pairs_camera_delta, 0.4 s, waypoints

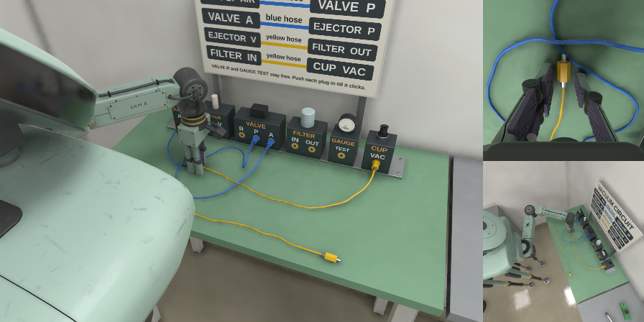R -119 6 1056, 1 75 66, 38 -61 69, 28. Base. Camera 699, -6 -76 -65

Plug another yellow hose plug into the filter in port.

position x=+0 y=+0 z=+0 rotation rx=+0.1 ry=+0.0 rz=+0.0 grip=-28
